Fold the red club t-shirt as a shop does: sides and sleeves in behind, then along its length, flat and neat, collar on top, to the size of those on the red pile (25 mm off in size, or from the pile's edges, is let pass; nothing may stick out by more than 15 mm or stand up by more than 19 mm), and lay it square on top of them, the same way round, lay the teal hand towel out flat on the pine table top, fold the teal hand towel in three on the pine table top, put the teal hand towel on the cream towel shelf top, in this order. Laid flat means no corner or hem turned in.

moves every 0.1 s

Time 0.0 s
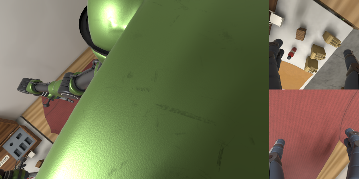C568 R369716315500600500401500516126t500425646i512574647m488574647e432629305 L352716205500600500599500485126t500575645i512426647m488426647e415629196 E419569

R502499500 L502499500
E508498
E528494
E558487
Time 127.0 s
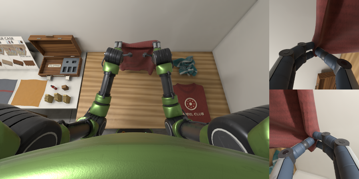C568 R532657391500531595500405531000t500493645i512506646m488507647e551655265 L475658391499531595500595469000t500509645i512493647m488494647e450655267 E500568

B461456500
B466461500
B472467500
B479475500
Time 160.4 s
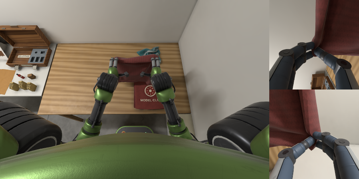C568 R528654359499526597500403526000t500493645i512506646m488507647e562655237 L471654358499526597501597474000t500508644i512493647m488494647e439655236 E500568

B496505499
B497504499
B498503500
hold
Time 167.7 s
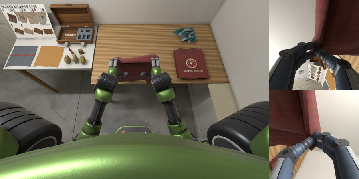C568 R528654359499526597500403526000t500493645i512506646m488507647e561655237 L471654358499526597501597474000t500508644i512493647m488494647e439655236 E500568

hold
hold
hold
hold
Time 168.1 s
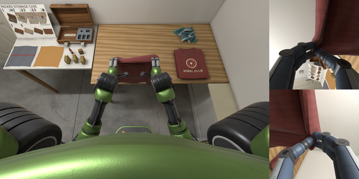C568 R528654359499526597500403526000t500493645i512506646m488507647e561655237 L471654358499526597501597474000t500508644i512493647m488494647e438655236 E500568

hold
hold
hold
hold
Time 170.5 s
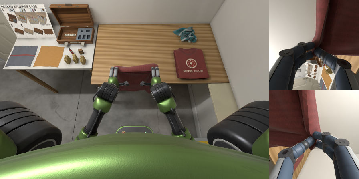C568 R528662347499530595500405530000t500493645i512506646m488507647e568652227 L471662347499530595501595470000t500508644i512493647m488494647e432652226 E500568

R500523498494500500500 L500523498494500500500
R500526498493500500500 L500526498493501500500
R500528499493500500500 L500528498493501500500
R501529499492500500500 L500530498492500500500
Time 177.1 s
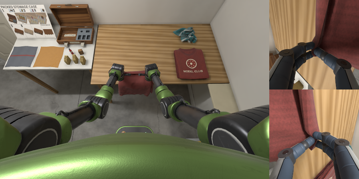C568 R528738389500574568499432574000t500493645i512505645m488507647e546648289 L471738389500574568501568426000t500507644i512493647m488493647e453648288 E500568

B523500500
B531500500
B537500501
B543500501
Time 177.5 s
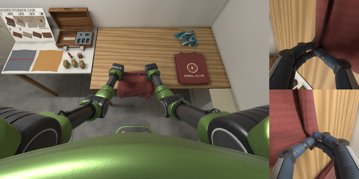C568 R528739389500574567499433574000t500493645i512505646m488507647e546647287 L471738389500574567501567426000t500507644i512493647m488493647e453648286 E500568

L500500500 B548500501
B551500500
B553500500
B555500500
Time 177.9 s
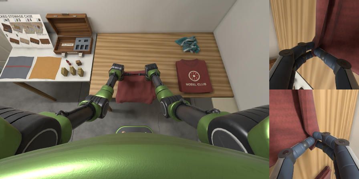C568 R528739389500574567499433574000t500493645i512505646m488507647e546648285 L471739388500574567501567426000t500507644i512493647m488493647e453648285 E500568

B555500501
B554500501
B551500501
B547500500
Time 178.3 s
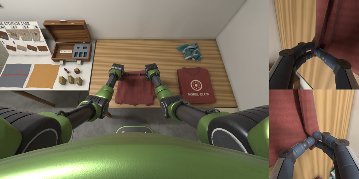C568 R528739388500574567499433574000t500493645i512505646m488507647e546648284 L471739388500574567501567426000t500507644i512493647m488493647e453648284 E500568

B541500500
B536500500
B529500500
B522500500
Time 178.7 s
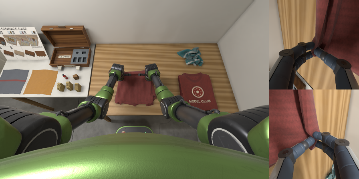C568 R528739388500574567499433574000t500493645i512505646m488507647e546648285 L471739387500574567501567426000t500507644i512493647m488493647e453648284 E500568

B514500500
hold
hold
hold
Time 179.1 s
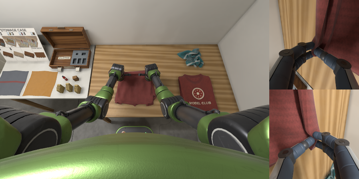C568 R528739388500574567499433574000t500493645i512505646m488507647e546648287 L471739387500574567501567426000t500507644i512493647m488493647e453648286 E500568

hold
hold
hold
hold
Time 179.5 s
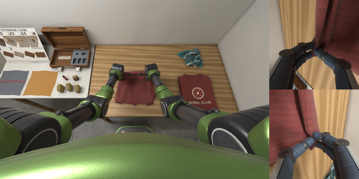C568 R528739389500574568499432574000t500493645i512505646m488507647e546648288 L471739388500574567501567426000t500507644i512493647m488493647e453648287 E500568

hold
hold
hold
hold
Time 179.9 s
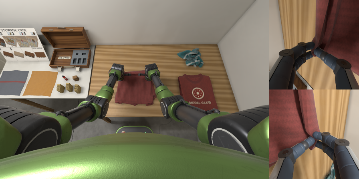C568 R528739389500574568499432574000t500493645i512505646m488507647e546648288 L471738388500574567501567426000t500507644i512493647m488493647e453648287 E500568

hold
hold
hold
hold
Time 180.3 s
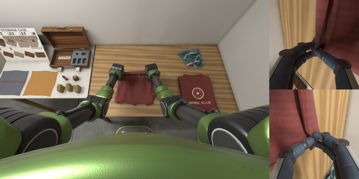C568 R528739389500574567499433574000t500493645i512505646m488507647e546648288 L471739388500574567501567426000t500507644i512493647m488493647e453648287 E500568

R500499498 L500499498
Rt500527483i500481490m500477488 Lt500474485i500522488m500524487
R500501500t500516489i500490494m500487492 L500501500t500485491i500512493m500514492
R500503503499500500500t500497498i500506500m500504498 L500503503499500500500t500504499i500495498m500496497
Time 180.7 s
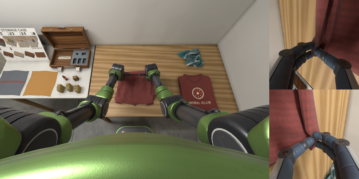C568 R528739389500574568499432574000t500493645i512506645m488507646e546648288 L471739388500574567501567426000t500507644i512492647m488492647e453648287 E500568

R500506505498500500500t500484500i500517501m500515499 L500506505498500500500t500516501i500485500m500485499
R500507506497500500500t500482502i500518502m500517501 L499507507497500500500t500518502i500484500m500484499
R500507506497500500500t500485501i500514501 L499507506497500500500t500515502
R500505505497500500500t500494500i500506500m500505500 L499505505t500506500i500495500m500494500
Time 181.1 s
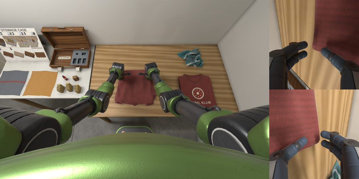C568 R528742391500576565499435576031t500475645i512523647m488523647e545645294 L470742391500576565501565424031t500525645i512477646m488477646e454644293 E500568

R500503502t500499500i500501500m500501500 L500503502498500500500t500501500
hold
hold
hold
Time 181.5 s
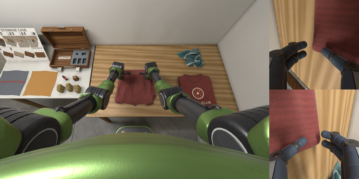C568 R528742392500577564499436577031t500475645i512523647m488523647e544643297 L470742391500577564501564423031t500525645i512477646m488476646e455643297 E500568

hold
hold
R500498499 L500498499
R500495499 L500495498
R500488497499500500500 L500488497499501501500
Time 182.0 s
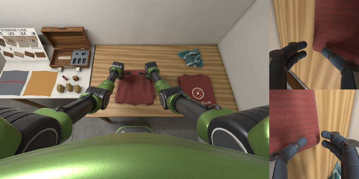C568 R528742391500577564499436577031t500475645i512523647m488523647e544643297 L470742391500577564501564423031t500525645i512477646m488476646e455643296 E500568

R500480495498499499500 L499480495498502501500
R501474493496498499500 L499474493497502502500
R501473492496497498500 L498473491496503502500
R502479490495497498500 L499479490495503503500
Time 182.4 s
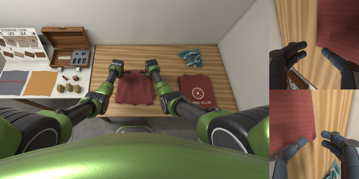C568 R528734390500579561497439579031t500475645i512523647m488523647e545646292 L470735389500579561497561421031t500525645i512477646m488476646e454646291 E500568

R502488488495496497500 L498487489494504503500
R502494484494496497500 L498494485494504503500
R502498479493495496500 L497498479494505503500
R502499472492494496500 L497500473493506504500
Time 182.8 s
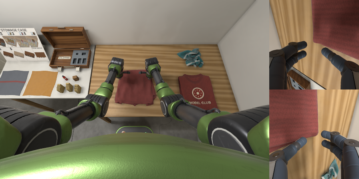C568 R529732385500583555491445583031t500475645i512523647m488523647e546648288 L469732384500583555491555417031t500525645i512477646m488476646e453648287 E500568

R502499467492493496500 L496500468492507504500
R503499463492492496500 L495500464491508505500
R503500460491492495500 L495500462491508505500
R503501459490492495500 L495500461490508505500
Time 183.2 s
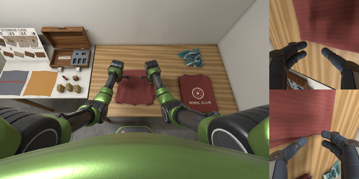C568 R530732372499589546480454587031t500475645i512523647m488523647e547651281 L468732373500589546481545413031t500525645i512477646m488476646e452651281 E500568

R503501459490492496500 L496500461490508504500
R503501460490492496500 L496501462490508504500
R503501462490492497500 L496502463490508503500
R502502464490492497500 L496502466490508503500
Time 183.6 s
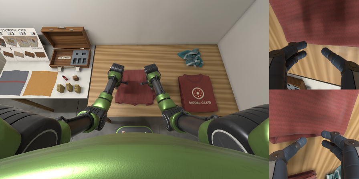C568 R531732358500594535470466589031t500475645i512523647m488523647e548653273 L466732359500594535470533411031t500525645i512477646m488476646e451653274 E500568

R502503467490492498500 L497502468490508502500
R502505467490492498500 L497505469490508502500
R502507468490492498500 L497507469490508502500
R502509467489492498500 L498509469490508502500
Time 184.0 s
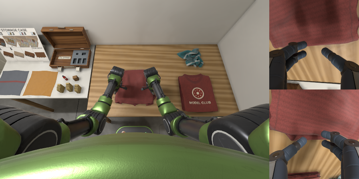C568 R531734347499597524460478589031t500475645i512523647m488523647e549654269 L465734348500597524460522411031t500525645i512477646m488476646e450654270 E500568

R502511469490492498500 L498511469490508502500
R502512471490493499500 L498512472490507502500
R502514474490494499500 L498513476490506501500
R501514479491496499500 L499514481491504501500
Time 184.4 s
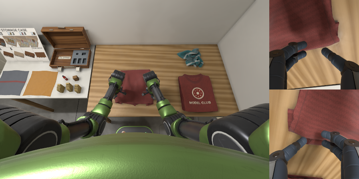C568 R532739336500599511452490587031t500475645i512523647m488523647e550655267 L465738338500599512452510413031t500525645i512477646m488476646e450654268 E500568

R500513485492498500500 L499514485492502500500
R500513490493499500500 L500513490493501500500
R500512493494500500500 L500512493494500500500
R500510496496500500500 L500510495496500500500
